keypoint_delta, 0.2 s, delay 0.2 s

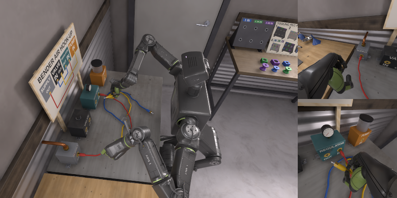R -154 943 794, -23 91 -33, -52 17 84, 0, tips 18 37 106, 19 53 108, 6 45 62, -10 43 56, -22 42 51. L -114 859 390, -28 90 33, 76 0 65, 12, tips 17 -27 107, 17 -66 108, 6 -44 74, -10 -40 66, -22 -39 60. Base. Camera 1911, 7 76 64, 100 -9 0

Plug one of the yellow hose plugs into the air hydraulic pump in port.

R512502595481495499494502512t501516491i503484489m500501498r500501498l500501499 L500500500503500503497500497t500500500i500500500m500500500r500500500l501500499 B500500500
